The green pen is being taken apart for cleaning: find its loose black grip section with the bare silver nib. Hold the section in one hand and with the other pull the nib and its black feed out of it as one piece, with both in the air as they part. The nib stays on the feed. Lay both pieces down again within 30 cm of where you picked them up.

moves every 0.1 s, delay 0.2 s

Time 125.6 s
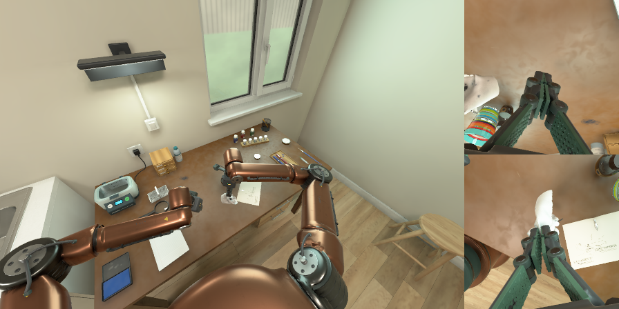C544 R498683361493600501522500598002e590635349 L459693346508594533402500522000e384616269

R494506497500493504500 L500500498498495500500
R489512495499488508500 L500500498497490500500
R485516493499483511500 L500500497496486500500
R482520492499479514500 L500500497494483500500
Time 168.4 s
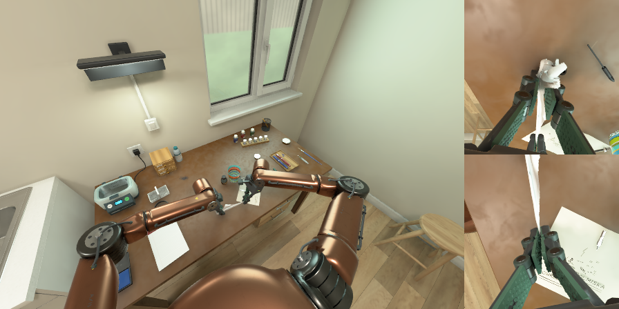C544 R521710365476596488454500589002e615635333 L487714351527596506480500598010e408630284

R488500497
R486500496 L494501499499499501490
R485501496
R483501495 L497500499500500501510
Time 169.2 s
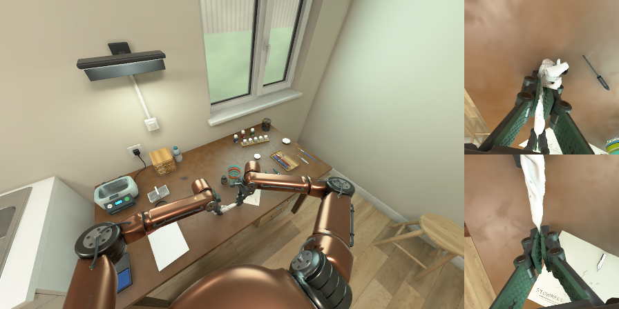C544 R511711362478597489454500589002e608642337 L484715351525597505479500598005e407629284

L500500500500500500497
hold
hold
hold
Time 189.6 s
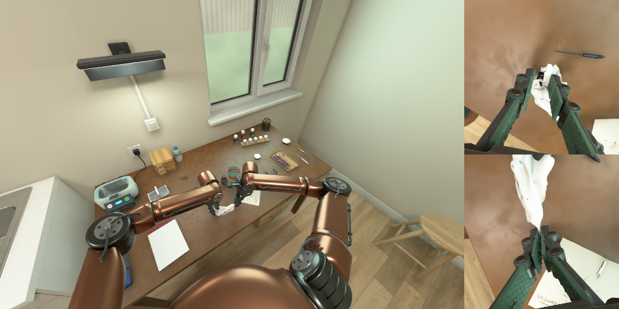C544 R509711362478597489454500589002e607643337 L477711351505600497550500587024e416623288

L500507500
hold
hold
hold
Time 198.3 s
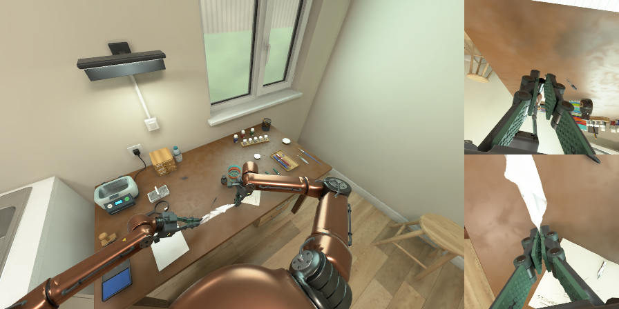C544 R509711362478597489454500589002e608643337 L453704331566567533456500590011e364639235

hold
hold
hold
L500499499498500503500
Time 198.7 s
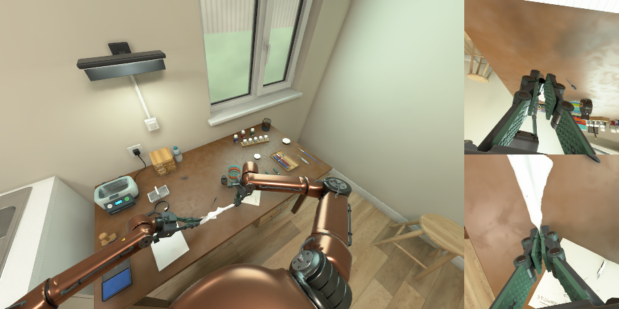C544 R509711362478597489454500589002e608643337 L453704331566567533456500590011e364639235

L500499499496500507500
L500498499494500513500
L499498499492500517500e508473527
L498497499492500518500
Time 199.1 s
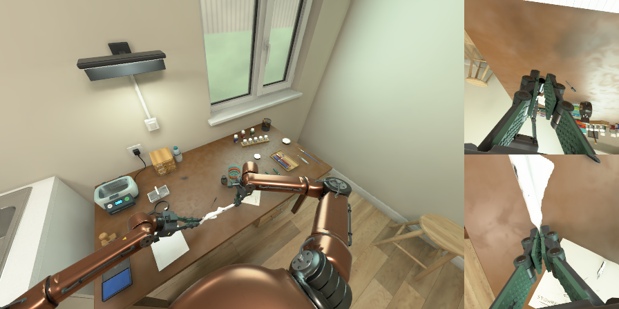C544 R509711362478597489454500589002e608643337 L453704331561573530456500590011e364636238

L497498499493500515500
L495499497495500510500
L494499496
L493499495
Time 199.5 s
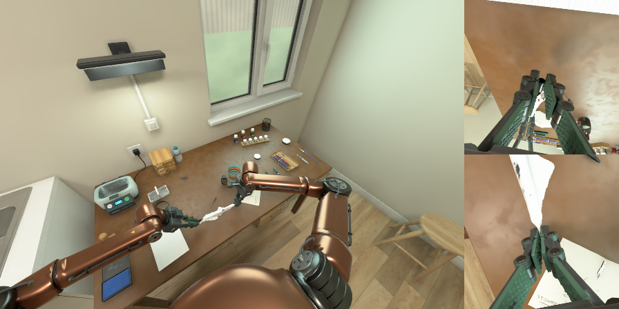C544 R509711362478597489454500589002e607643337 L452703330546586523456500590011e367627247

L492499495
L492500495
L492500496
L493500496
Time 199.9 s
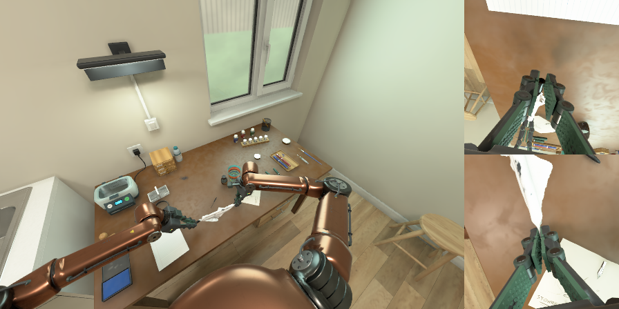C544 R509711362478597489454500589002e608643337 L450703329545586522456500590011e366626245

L495499497
hold
hold
hold
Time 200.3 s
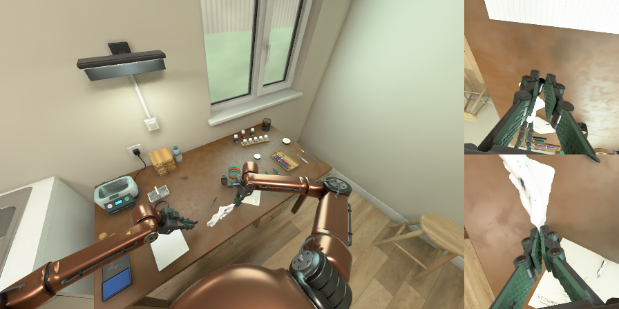C544 R509711362478597489454500589002e608643337 L448703328545586522456500590011e365626243

hold
R500502500
R500505500500500500526
R500506500
R500504499
hold
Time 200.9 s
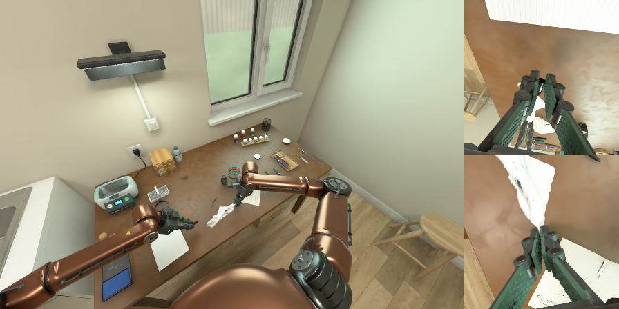C544 R509712362478597489454500589004e607643337 L448703328545586522456500590011e365626243

R500500499500500500521
R501496501
R502491502
R504483503
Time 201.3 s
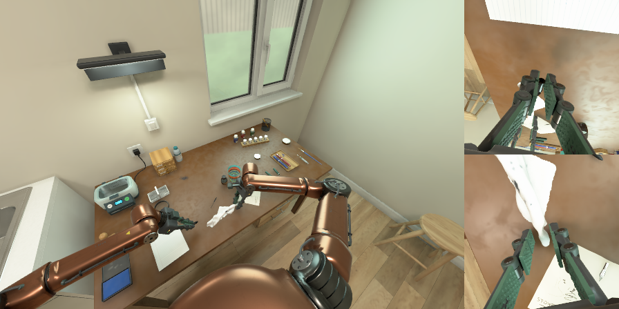C544 R509713362478597489454500589035e608644337 L448703328545586522456500590011e365626243

R506477503
R508476508500503500500
R510479513500507499500
R513486521500513499500
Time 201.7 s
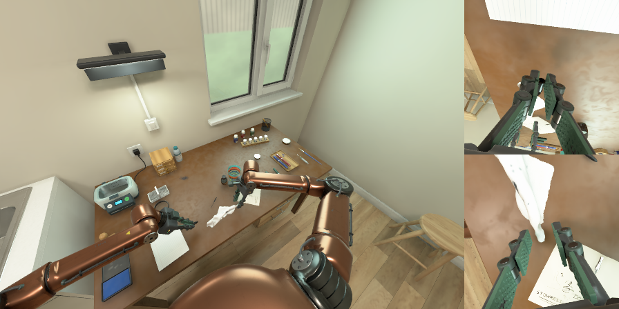C544 R511707363478597489454500589035e609639337 L448703328545586522456500590011e365626243

R515492525500518499500
R516495530500521499500
R517497531500522498500
R516497531500522498500
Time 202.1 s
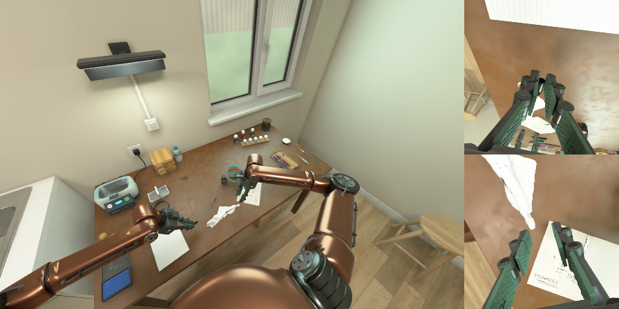C544 R516702370477597493470500595035e612635336 L448703328545586522456500590011e365626243

R516498529501521498500
R513498523501517499500
R509499516501512499500
R504499509
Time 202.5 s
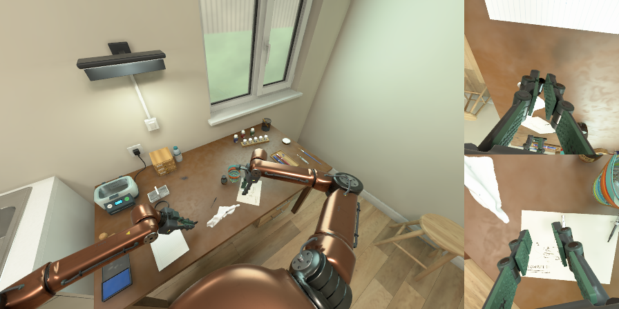C544 R522701381479598499497501600035e613633336 L448703328545586522456500590011e365626243

hold
hold
hold
L500500504500505502500
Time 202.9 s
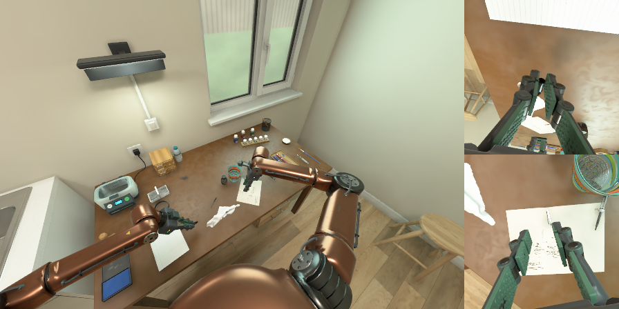C544 R523701385479598501505500600035e612633336 L448703328545586522456500590011e365626243

L500501511501511503500
L501501520501520506500
L501501527502526508500
L501500531502531509500
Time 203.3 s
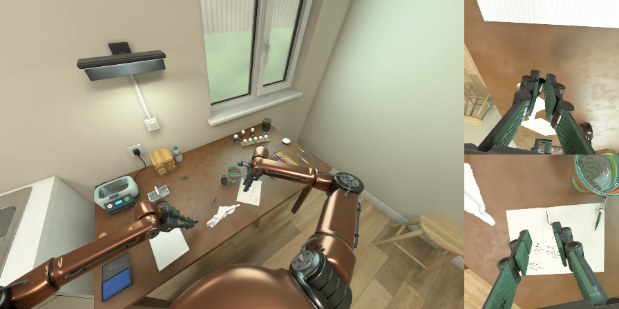C544 R523701385479598501504500600035e612633336 L448704331545588517467498594011e368626248

L501500533502532510500
L501500533502532510500e539495545
L501501533503532510500e542495543
L501501532503532510500e544496540
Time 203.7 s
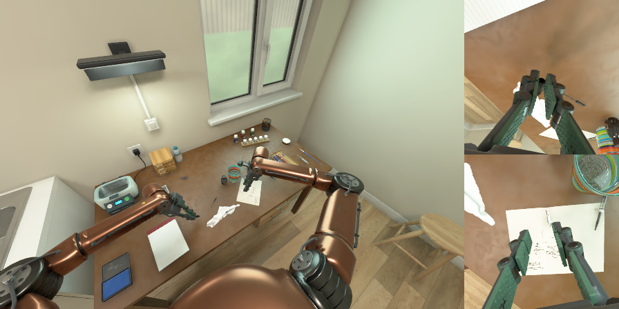C544 R523701385479598501504500600035e612633336 L448704343539592502507495600011e380625264

L501501532503533510500e547498537
L501501533503533510500e551498535
L500501533503533510500e555498534
L500502532503531510500e557499530
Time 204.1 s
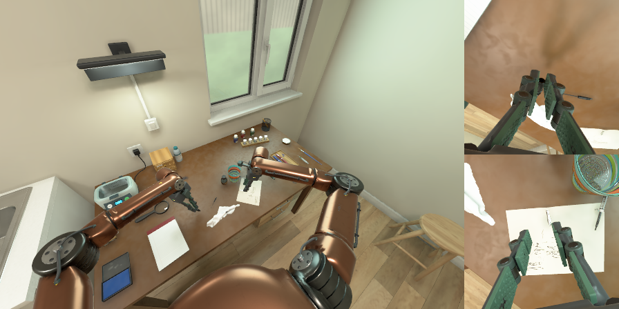C544 R523701385479598501504500600035e612633336 L449704355527596491547495588011e397624279

L500503530504529509500
L500508523503522507500
L500514515503515505500
L499519508502507503500
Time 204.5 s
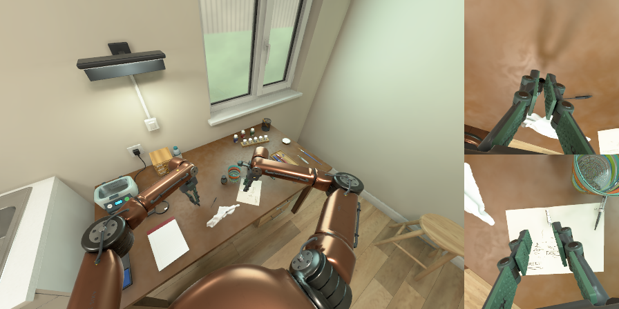C544 R523701385479598501504500600035e612633336 L449706365513598487576499566011e417625289

L498521503
L499517501
L499513500
L500507500
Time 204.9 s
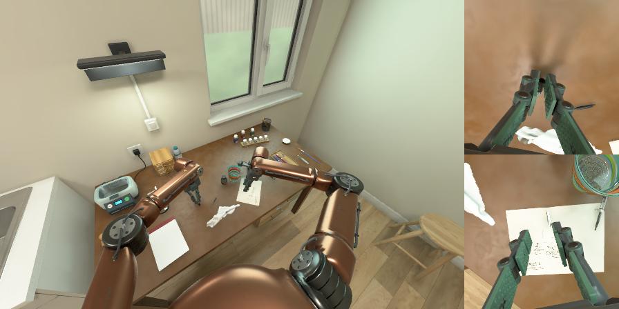C544 R523701385479598501504500600035e612633336 L448713367510599487580500561011e423630290

L500505499
hold
L500503499500500500510
L500503499500500500505
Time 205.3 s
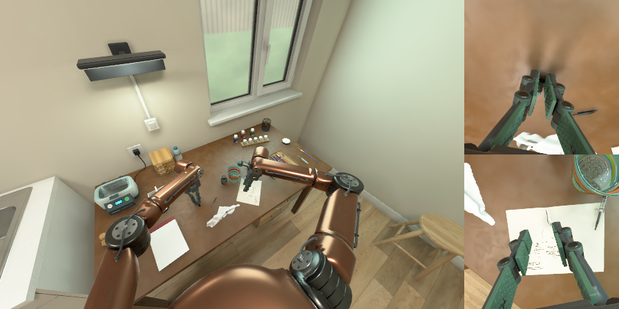C544 R523701385479598501504500600035e612633336 L448714368510599488579500561011e423631290

hold
hold
hold
hold
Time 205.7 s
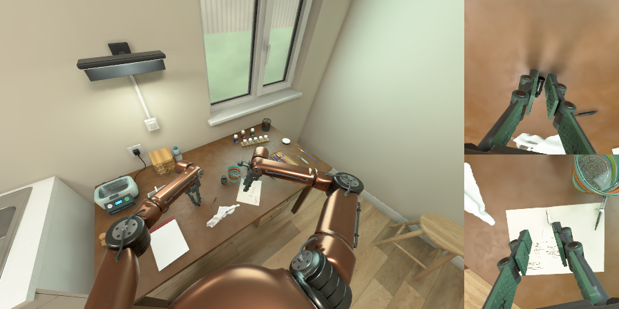C544 R523701385479598501504500600035e612633336 L448715368510599488580500561015e423631290

L500501500500500500507
hold
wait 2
L500501499
hold
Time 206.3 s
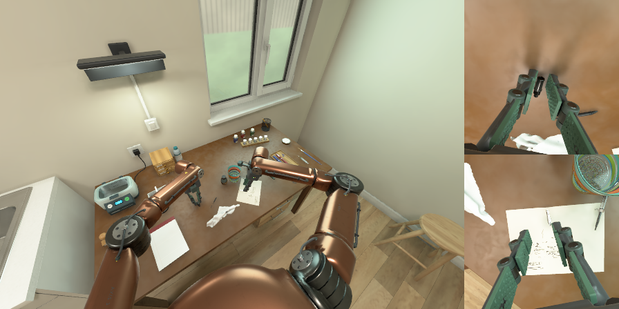C544 R523701385479598501504500600035e612633336 L448715368509599488580500561021e423631290

hold
L500496499500500500508
L501490499
L501482500500498500500
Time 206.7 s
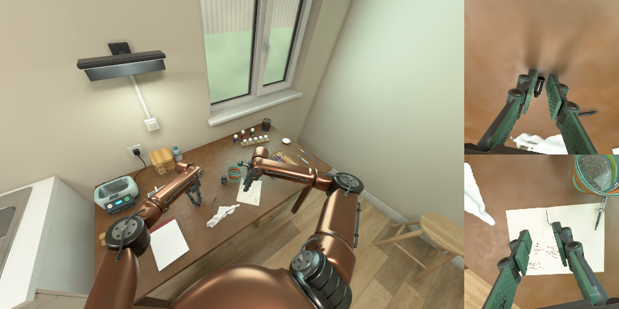C544 R523701385479598501504500600035e612633336 L448715368509599488580500561021e423631290

L502476499500494500500
L506479498500482500500e487484498
L512484496500469500500e482485496
L515491495500457501500e480488494
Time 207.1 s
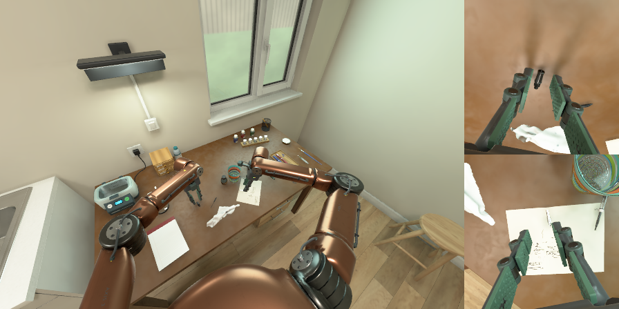C544 R523701385479598501504500600035e612633336 L449708367510599489574500567030e420626289

L518493494500450500500e478490493
L519494494500447500500e480490493
L519495494500447500500e483490493
L519497494500447500500e488491496
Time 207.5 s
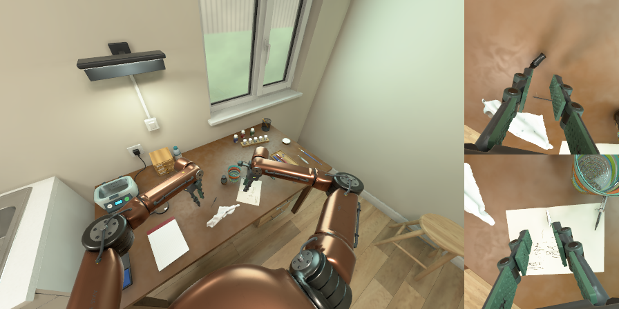C544 R523701385479598501504500600035e612633336 L456705366514599496525500597030e412622287

L519499494500447500500e491491496
L518501494500446500500e495491498
L519501494500447499500e499492500
L519501494500447499500e502493501
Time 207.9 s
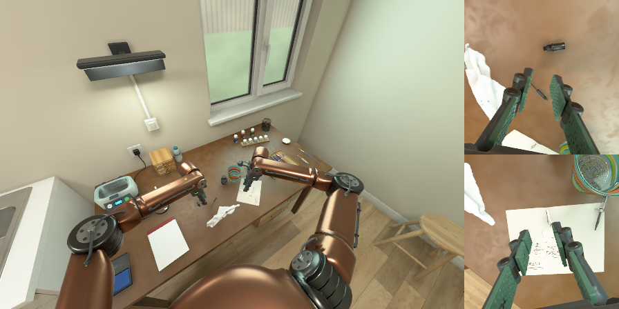C544 R523701385479598501504500600035e612633336 L462704364512599506459500591030e408618285

L518501494500449499500e506493503
L515502495500457500500
L511501497500468500500
L506501498500482500500
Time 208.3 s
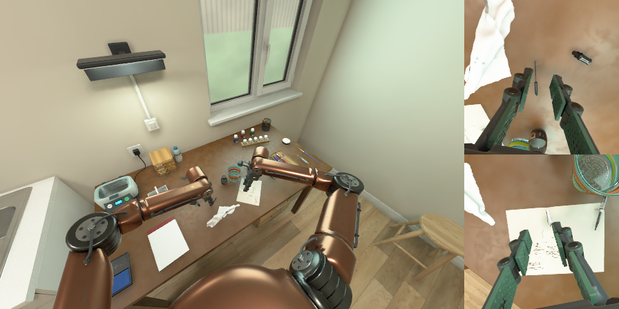C544 R523701385479598501504500600035e612633336 L469705362507599512413500550030e410616286

hold
hold
hold
R499500500500500500479 L500500499499509500482
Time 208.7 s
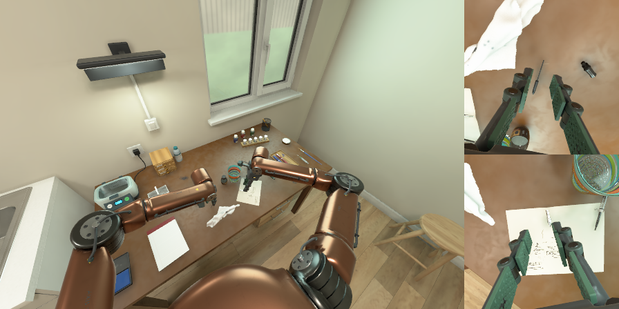C544 R523701385479598501504500600035e612633336 L470705361504599513406499535030e412615287

R498501501500501499500 L500500500498519502500
R496503502500501498500 L500501500497534504500
R495504502500501497500 L500502501496546505500e515502506
R494506502500500496500 L501503500495553506500
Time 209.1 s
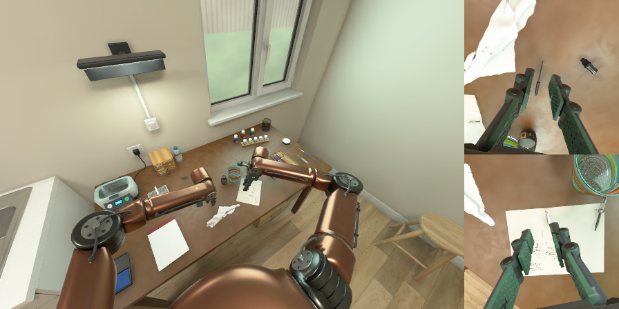C544 R522701385480598501505500600021e611634337 L470705361505599510416499554018e413616287

R493505502500500496500 L501503501495556506500
R494505502500501496500 L501503500496556505500
R494505503500501496500 L500503500497556504500e513504504
R494505503500501496500 L500503500499556503500
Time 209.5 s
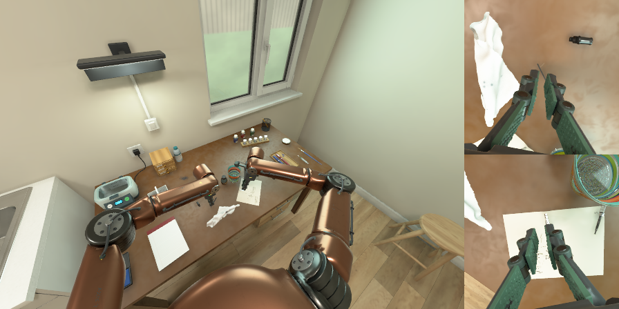C544 R520704386485599501506500600014e607637339 L471707362502600501469499595012e419619290

R493505503500500496500 L500502501500556502500
R494505502500500496500 L500503501500556500500e502504500
R494505503500501496500 L500503501500556500500
R494505502500501496500 L500503501501556500500
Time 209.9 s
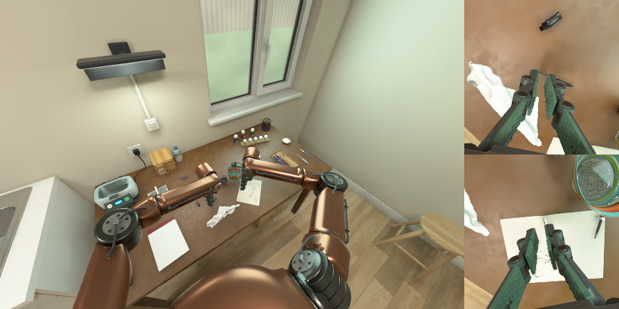C544 R518705387490599501506500600014e602640342 L471708362500600499538501593012e422620290

R494505502500501497500 L501503501501557500500e500504500
R493505503500500497500 L500503501500557500500
R494505503500501496500 L500502501500557500500
R494505503500501496500 L501503501500556500500e502503500
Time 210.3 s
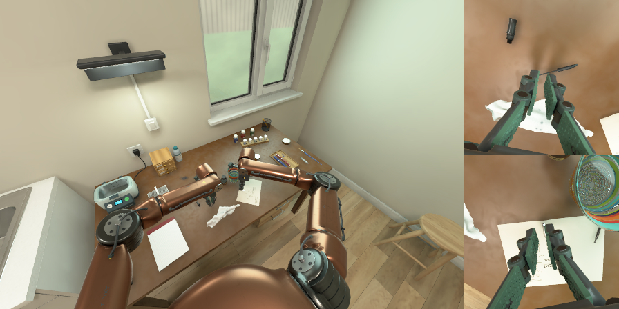C544 R516707388494600500507500600014e598642344 L471709363500600500589500545012e422621290

R494505502500501496500 L501503501500554500500
R495504502 L501502501500545500500
R496503501500500498500 L501501500500534500500
L500500500500519500500
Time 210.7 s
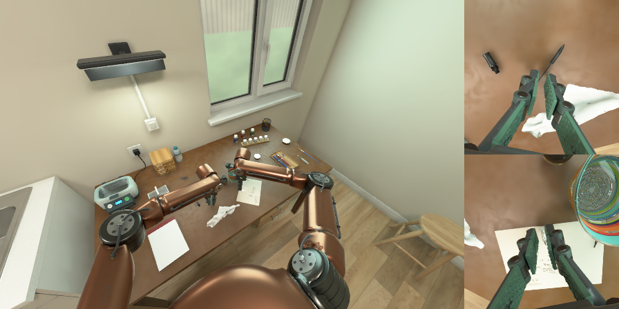C544 R514710390499600500508500600014e593644346 L471710363500600500598500480012e423623291

L500500499500509500500
hold
hold
hold
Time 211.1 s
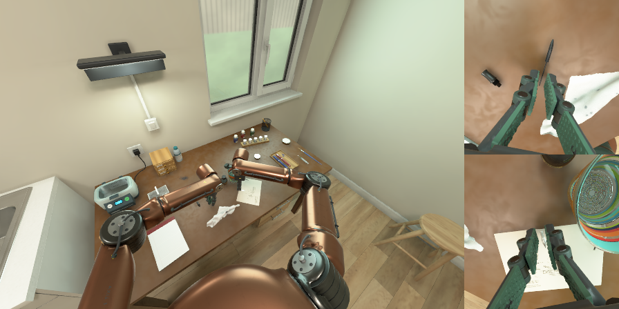C544 R513710390500600500508500600014e592644346 L471710363500600500593500463012e423624291

R501504499500501500500 L500504499500499500500
R502508498500502500500 L500508499
R502511498 L501511499500499500500
R500510499 L500510500
R499507500 L500508500
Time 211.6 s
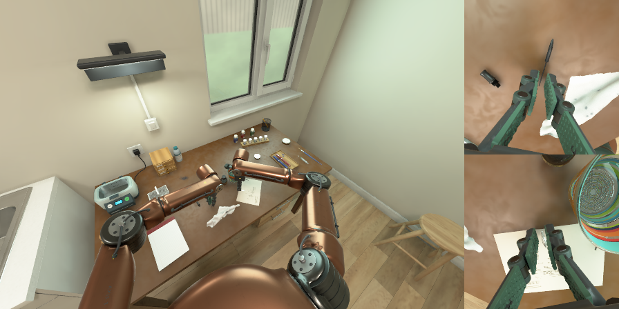C544 R514712389500600500510500600014e592645346 L471712363500600500593500463012e423625291

R499506500 L499506500
R500504500 L500504500
R500503499
L500501499
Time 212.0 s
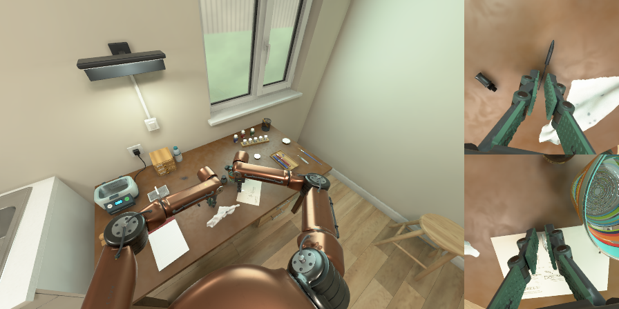C544 R514715389500600500510500599014e592647346 L471715363500600500593500464012e424627291

R500501499500500500493 L500501499500500500488
R500501500500500500493 L500502499
R500502500500500500493
R500501500500500500495 L499502500
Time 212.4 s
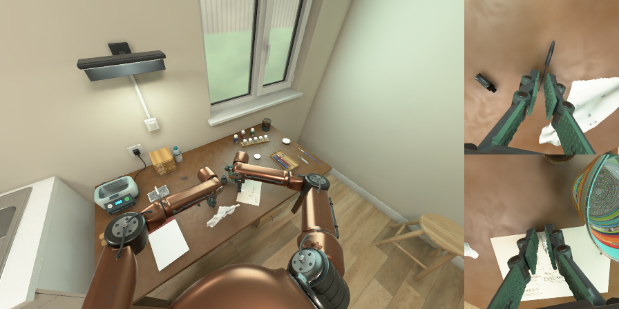C544 R514715389500600500510500599012e592647346 L472715363500600500593500464010e424627291

hold
hold
hold
R500500500 L500500500
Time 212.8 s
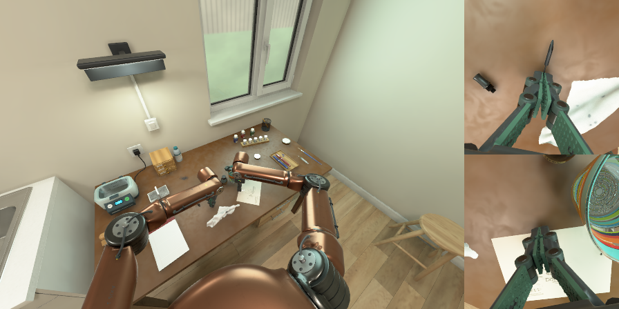C544 R514715390500600500510500599005e592647346 L471716363500600500593500464001e424627291

R500499500 L500499500
R500497500 L500496500e499494500
R500493500 L500493499
R500488500 L500488499
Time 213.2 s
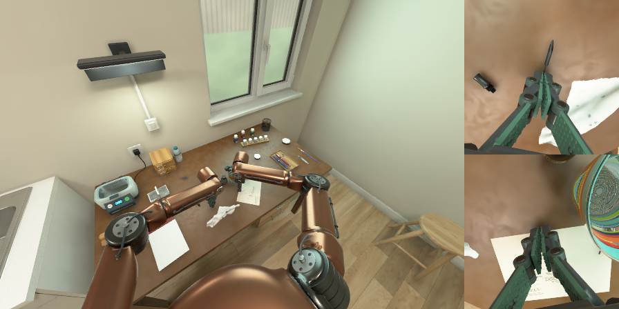C544 R514715389500600500510500599002e592647346 L472716363500600500593500464000e424627291

R500484500 L499485499
R500484500 L499484500
R500486500 L500486500
R500491499 L501491500
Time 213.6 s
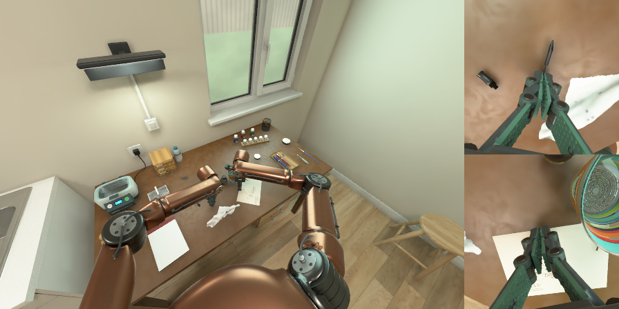C544 R514711389500600500510500599000e593644346 L471711363500600500593500464000e423623291

hold
hold
hold
R495499498500495500500 L496498495500501500500
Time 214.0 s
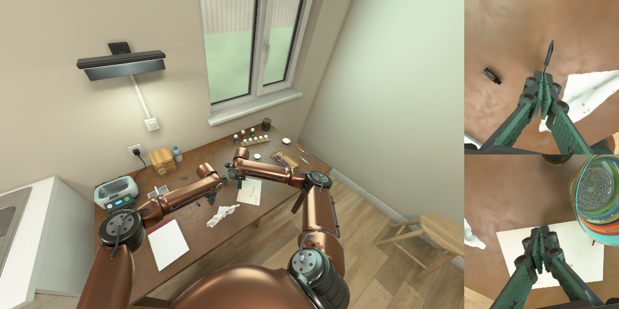C544 R514708389500600500510500599000e593643346 L472708363500600500593500464000e423622291

R490499495500488500500 L491496489500502500500
R481498491500478500500 L484492481500504500500
R476498487500471500500 L479490474500505499500e464487487
R471497486500466500500 L476489470500506499500
R471498485500465500500 L475488469499506500500
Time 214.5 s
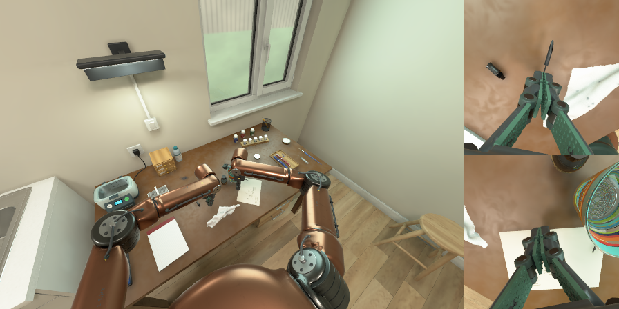C544 R510708387500600500492500600000e589644348 L468707358499600500592501461000e414619288

R471498485500465500500 L476489470499506500500
R471498485500465500500 L478489473499506500500
R471498485501464500500 L483492479499505500500
R471498485501465500500 L489494486
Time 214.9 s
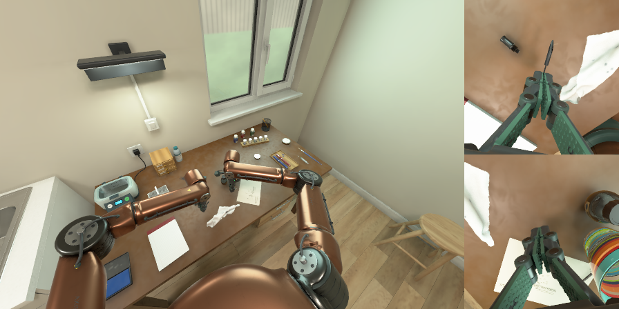C544 R499708382500600500450500587000e582645350 L459703348500600501589501454000e400615281

R474501487500469500500 L495497493499502500500
R479504490500475501500 L498499497
R487510493500484501500
R494514497500492501500
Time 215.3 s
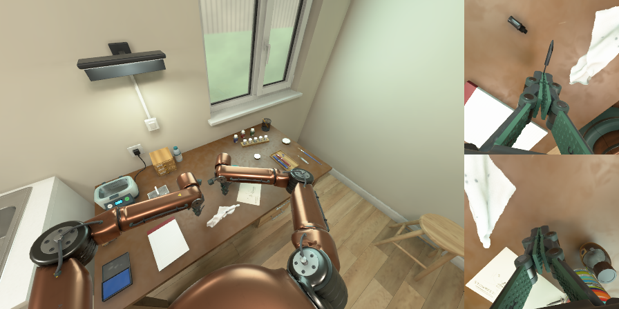C544 R489707377500600500419500559000e574646352 L455701343500600500587500450000e396614278

R499516499
R500515499
R500511499
R500507500
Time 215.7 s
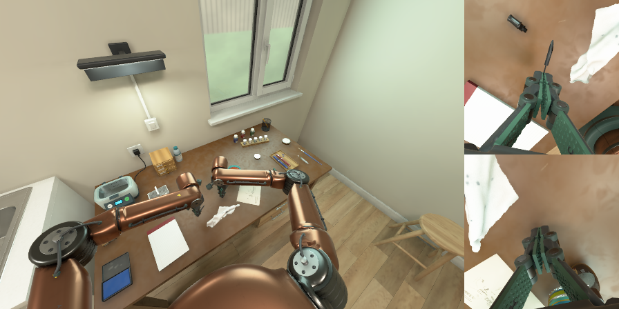C544 R487712376500600500413500550000e573648352 L455701343500600500587500450000e396614278

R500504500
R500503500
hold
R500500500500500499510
